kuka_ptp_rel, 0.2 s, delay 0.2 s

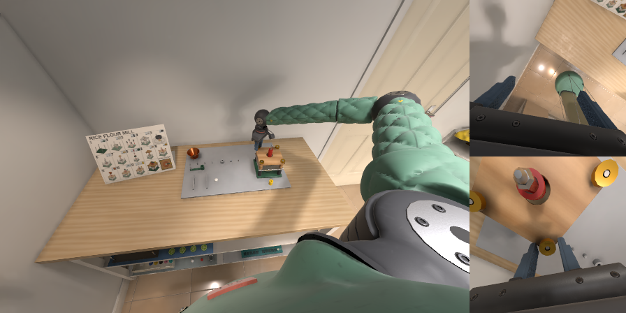R joints 83 66 -106 98 -96 68 8, 735 -498 156, 0 0 -100, -43 90 0, 35. L joints -2 112 14 112 115 -92 25, 589 556 633, 0 0 -100, 0 -100 0, 110. Torso joints 910. Base. Head -26 45. Camera 135 -36 812, 63 -31 -71, -44 -90 0

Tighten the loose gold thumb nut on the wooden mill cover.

R: PTP_REL {A1 0.56, A2 -0.03, A3 -0.87, A4 0.20, A5 -0.37, A6 -0.54, A7 -22.04}
L: PTP_REL {A1 -0.01, A2 -0.05, A3 -0.05, A4 0.05, A5 -0.07, A6 0.05, A7 0.02}
SET_torso({t1 1.0})
